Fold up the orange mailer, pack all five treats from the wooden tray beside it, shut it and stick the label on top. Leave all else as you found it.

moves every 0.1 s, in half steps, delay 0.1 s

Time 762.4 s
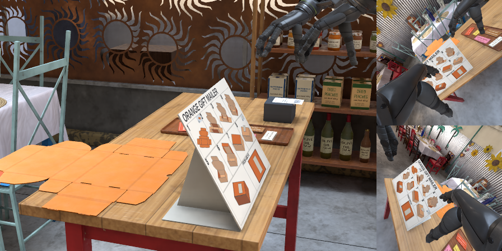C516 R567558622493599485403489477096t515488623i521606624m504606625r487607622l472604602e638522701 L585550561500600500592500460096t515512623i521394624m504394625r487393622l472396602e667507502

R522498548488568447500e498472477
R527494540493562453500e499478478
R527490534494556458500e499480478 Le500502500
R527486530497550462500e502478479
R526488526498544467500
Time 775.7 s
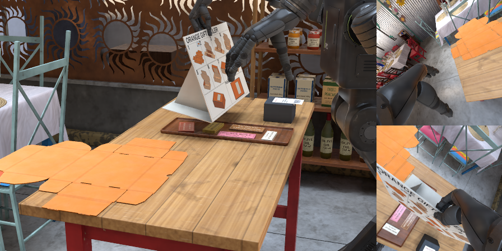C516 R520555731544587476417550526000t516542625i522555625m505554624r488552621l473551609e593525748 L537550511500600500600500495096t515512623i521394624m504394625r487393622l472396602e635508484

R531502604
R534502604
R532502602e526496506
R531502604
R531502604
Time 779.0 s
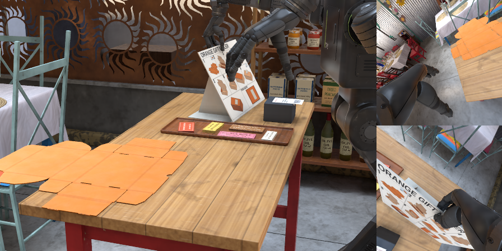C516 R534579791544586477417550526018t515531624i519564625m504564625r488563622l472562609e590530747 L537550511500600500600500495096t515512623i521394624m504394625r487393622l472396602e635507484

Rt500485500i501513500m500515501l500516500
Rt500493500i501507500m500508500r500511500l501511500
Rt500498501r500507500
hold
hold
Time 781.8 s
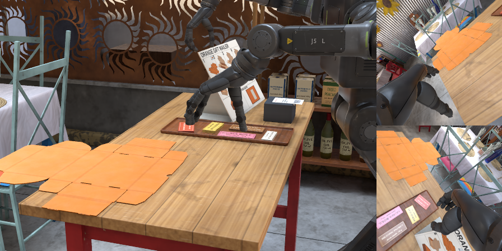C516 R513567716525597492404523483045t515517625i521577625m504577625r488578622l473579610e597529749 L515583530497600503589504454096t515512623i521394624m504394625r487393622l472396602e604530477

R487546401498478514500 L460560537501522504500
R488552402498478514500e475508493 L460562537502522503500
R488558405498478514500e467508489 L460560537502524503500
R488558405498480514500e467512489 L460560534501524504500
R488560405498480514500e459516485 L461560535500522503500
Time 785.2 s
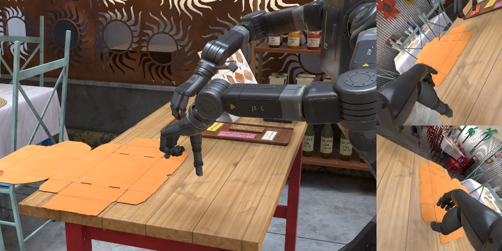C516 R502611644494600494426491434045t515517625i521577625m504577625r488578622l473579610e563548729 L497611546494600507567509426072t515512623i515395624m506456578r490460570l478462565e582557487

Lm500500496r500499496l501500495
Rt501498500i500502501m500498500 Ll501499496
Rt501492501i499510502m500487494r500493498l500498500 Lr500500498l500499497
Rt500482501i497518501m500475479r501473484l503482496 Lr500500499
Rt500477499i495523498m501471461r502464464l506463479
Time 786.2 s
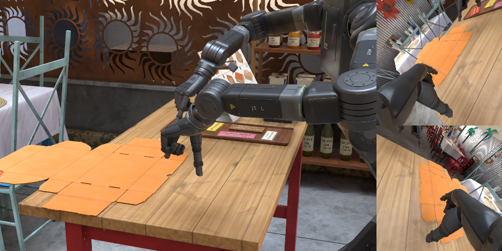C516 R502611644494600494426491434071t515488623i515604624m506543577r490540567l479539564e563548729 L497611546494600507567509426072t515512623i515395624m506456574r490460566l479461560e582557487

Rm500501498l500500498 B501502498
B507509489
Rl500500498 B516520474
Rl501500498 B525531459
B531540449
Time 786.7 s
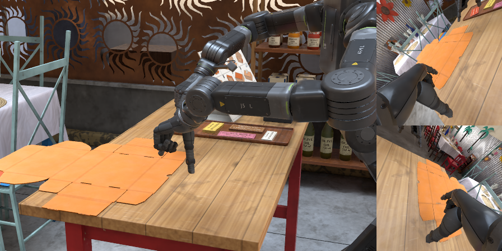C516 R499611646493600494421491439072t515488623i515605624m506544574r490540566l479539561e565548725 L487610548494600507561509422072t515512623i515395624m506456574r490460566l479461560e566557482

B535544444
B534542446
B529536453
B521527464
B512516479
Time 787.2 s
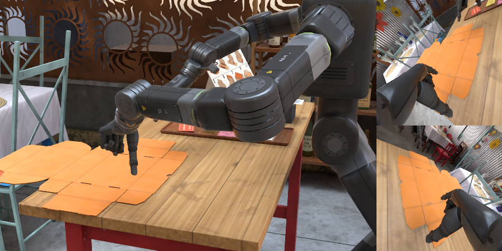C516 R487611647493600496412492454072t515488623i515605624m506544574r490540566l479539560e568548715 L457612553496600508546509412072t515512623i515395624m506456574r490460566l479461560e525557475

hold
hold
hold
hold
hold
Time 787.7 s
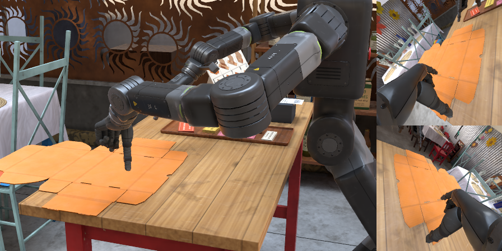C516 R488611648492600496411491455072t515488623i515605624m506544574r490540566l479539560e568548714 L457611554496600508545509411072t515512623i515395624m506456574r490460566l479461560e523557475

hold
hold
hold
hold
hold
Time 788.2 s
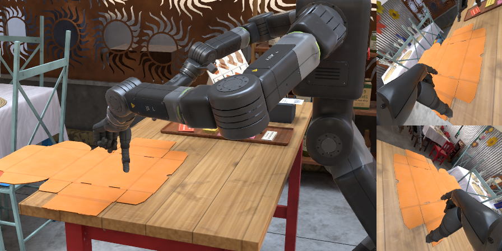C516 R487611648493600496411491455072t515488623i515605624m506544574r490540566l479539560e568548714 L456611554496600508545509411072t515512623i515395624m506456574r490460566l479461560e523557475

Re506522498
Re514544495
Re519558491
R503498500e519560489
Re517560485
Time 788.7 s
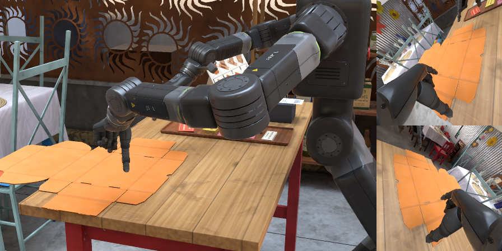C516 R487611648493600496411491455072t515488623i515605624m506544574r490540566l479539560e571558712 L456611554496600508545509411072t515512623i515395624m506456574r490460566l479461560e523557475

Re517558483
Re516560478
Re514560475
Re513562471
Re513560466
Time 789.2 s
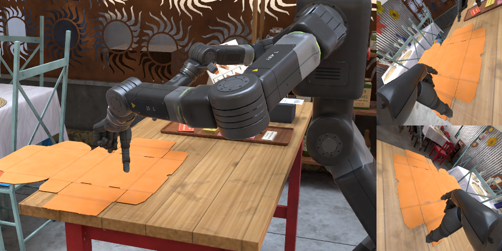C516 R487611648493600496411492455072t515488623i515605624m506544574r490540566l479539560e575572707 L456611554496600508545509411072t515512623i515395624m506456574r490460566l479461560e523557475

Re512560462
Re509542471
hold
hold
hold
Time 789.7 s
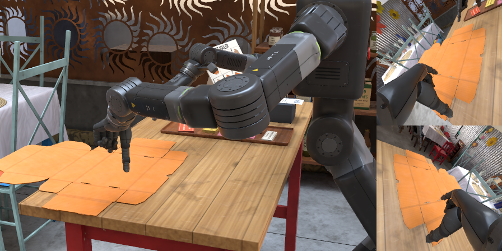C516 R487611648493600496411491455072t515488623i515605624m506544574r490540566l479539560e577581702 L456611554496600508545509411072t515512623i515395624m506456574r490460566l479461560e523557475

hold
R501528502t500512502i500495502 L501526502t500495502i500511502
R501556502t500516501i500489501 L501556502t500489502i500517500
R501578502t500516497i500489501 L501576502t500489501i500516496
R500570500501500502500t500512491i500489497 L498568501t500489499i500512489
R503548500t501511485i500488489 L500544503t500491496i500507489
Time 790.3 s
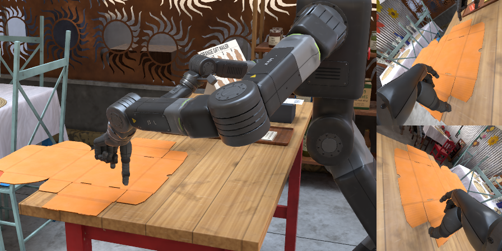C516 R487624648493600496411492455046t515507620i515592625m506544574r490540566l479539560e579585699 L456624554496600508545509411049t515500625i515415620m506456574r490460566l479461560e523562477

R503518500t500508489i500488486 L501516502t500490489
R501500502t500506500i500491496m500500499r500500499l500501499 Lt500489487i500501497
Rt498500500i500498494m500499500r500501500 Lt501489497i501506498m500500499r500500499l500500499
Rt499500497m500499500 Lt499502501i500502497m500500499r499500500l501500500
Rt500499495m500500501 Lt500500495i500500497m500500501r500500501
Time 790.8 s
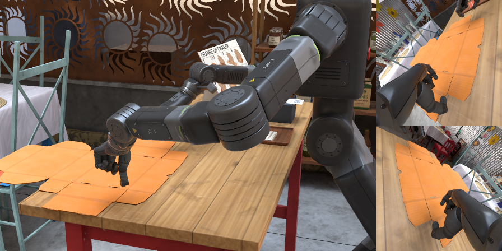C516 R487626648492600496411491455031t514515611i516579611m506543574r490541566l479539559e580586699 L456626554496600508545509411031t516485616i516423611m506456574r490460566l479461559e523563478

Rm500501500 Lt499496497i500503500m500500499r500500499l500500499
R501512502 L501512502t499501497i500499499m500500501r501500500l500501500
R502540499 L501540502t499499500i500502499m500500499r500500499l500501500
R502558499 L503558500t500493498i501507497m500500498r500500498l500500499
R500558497 L504558502t500500499i500500499m501500500r499500500l500499500
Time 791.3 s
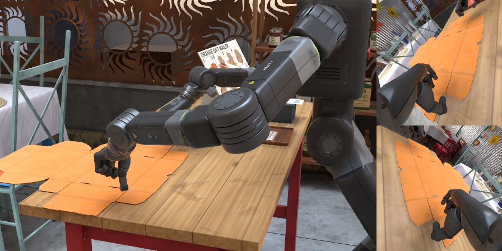C516 R487633647493600496411492455033t515514609i516580609m506544574r490541566l479540559e580588697 L456633554496600508545509411028t515483611i516425609m506456573r490460565l479461559e523566480

R500548500 L501546502t501502497i500496500m500500501r500500501
R503538500 L501538502i499494501
R503526500 L502526499
R501512502
L503502500
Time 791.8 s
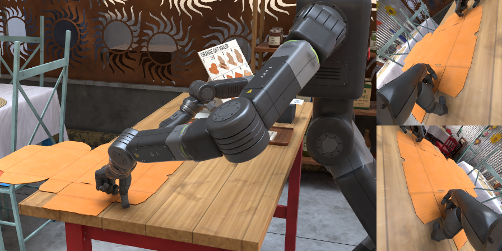C516 R487641647492600496411491455032t515515608i516580609m506544574r490541566l479540559e581590695 L456641554496600508545509411031t515485608i516421609m506456574r490460566l479461559e523570482

Rt501500500
hold
L501500502t500501501
hold
R502498499t500499501 L502498503
R499498491 L504498509t501501501
R495498484 L506498518
R495500479 L508500524t501501500
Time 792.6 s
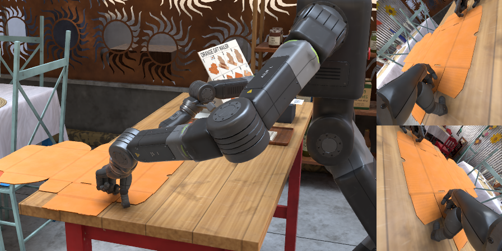C516 R486641646492600496411492455033t515514608i516580609m506544574r490541566l479540559e580591694 L456641556496600508545509411032t515486608i516421609m506456574r490460566l479461559e523571482

R493498480t501500501 L509498523
R494492482 L508492521t502500500
R495484486t504502500 L506484518
R498474487t506503499 L505474516t507497499
R497464485497500502500t508504498 L505464516t508496498
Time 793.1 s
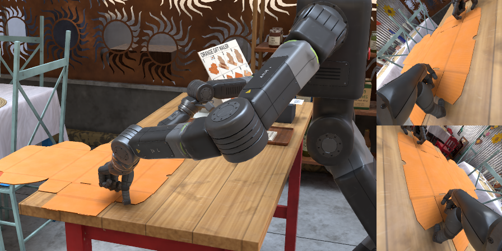C516 R485639644493600497411492455036t510511610i516580609m506544574r490541566l479540559e579591693 L457639558496600507545508411036t510489610i516421609m506456574r490460566l479461559e523570482

R498458480t509505498 L507458520t509495498
R495456476t510505497 L509456526t510495497
R492456469t510506497 L512456533502500499500t510494497
R490460463t511506497 L514460539t511494497e488488501
R490466455 L516468545
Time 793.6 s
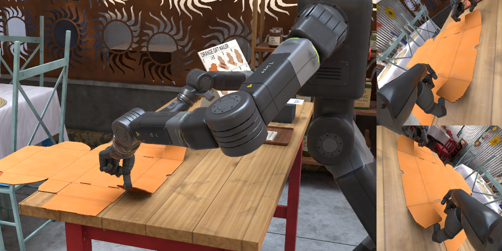C516 R484628640492600497411491454033t513514608i516580609m506544574r490541566l479540559e575589693 L458628561495600507545508411032t514486607i516421609m506456574r490460566l479461559e521566481

R489476461t510505498 L513478542t509496499
R500490493t509503499 L503492508
R514502537 L489502464t505500500
R524502567t503499501 L482500434t502501501
R525494571t497497502 L481492433t497503502
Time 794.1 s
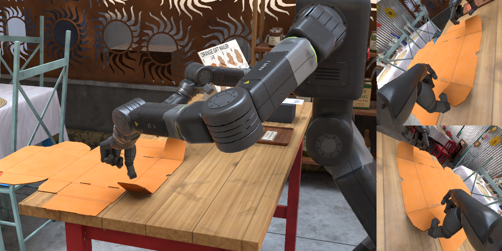C516 R485625643492600496411491455029t523518606i516580609m506544574r490541566l479540559e577588696 L457625559497600507545508411029t522482606i516421609m506456574r490460566l479461559e522564479

R518494549t494497502 L489492454t494503502
R510496520t494497501 Lt494502501
L499498498
Rt498499500
hold
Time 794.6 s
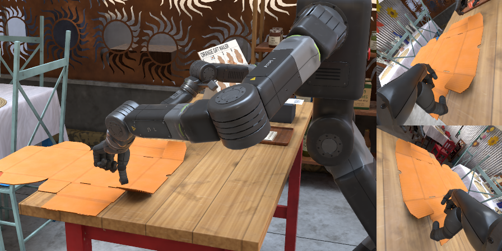C516 R487625649492600496411491455032t516515608i516580609m506544574r490541566l479540559e580586699 L455625553496600508545509411031t516485608i516421609m506456574r490460566l479461559e523562477

Lt500501500
hold
L504498502
hold
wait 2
R500524500 L502526503
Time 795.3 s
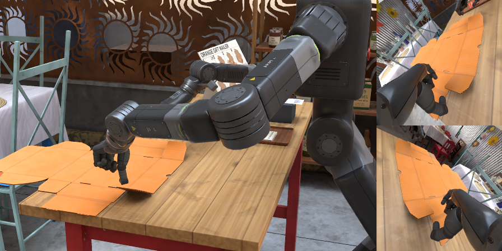C516 R487625649492600496411491455032t516515608i516580609m506544574r490541566l479540559e580586699 L456625553496600508545509411032t516486608i516421609m506456574r490460566l479461559e523562477

R498550497 L502554506
R497562492 L502566513
R494552485 L504554519
R492532471 L510532530
R490512463 L514508539
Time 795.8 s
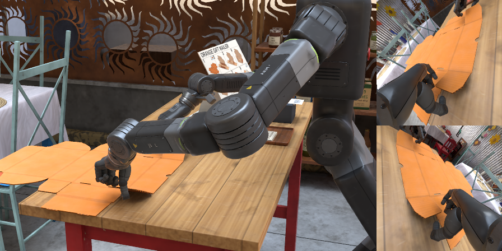C516 R485636645492600496411491455032t516515608i516580609m506544574r490541566l479540559e580590695 L456637557497600508545508411032t516486608i516421609m506456574r490460566l479461559e522569482

R490488463 L515482541
R490472465 L514466539
R490462465 L513458538
R489462461 L515460541
R488466457 L517466544
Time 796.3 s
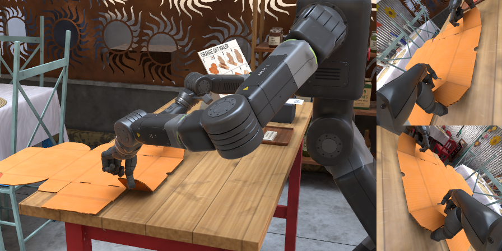C516 R482631636492600496411491455033t516514608i516580609m506544574r490541566l479540559e574591690 L459631566496600508545508411032t516486608i516421609m506456574r490460566l479461559e520569483

R488472452 L517472547e486500515
R486482451500504500500 L518482551500498500500e485506521
R484492450500508500500 L517490554500492500500t500499500e488514524
R484504450500516500500 L517504554500484500500
R482514451498524501500m500499500 L514516554500476500500
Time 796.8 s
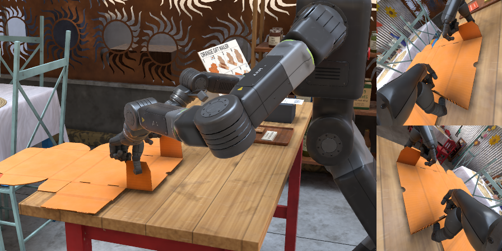C516 R478628624492600497409492459036t511512609i516580609m506545575r490541566l479540559e567593681 L463628578496600507549508413035t511488610i516421609m506455575r490460566l479461559e517571488

R484526457498530501500t505503499m500498499 L514528549501470502500t505497498
R486532468500530500500t503501500m500499500 L510530537501470502500t503499499
R497510492501516502500t502501500 L504508512501484502500
R508482514501498502500 L498480487500502500500
R514466537501486502500 L493466466498514501500
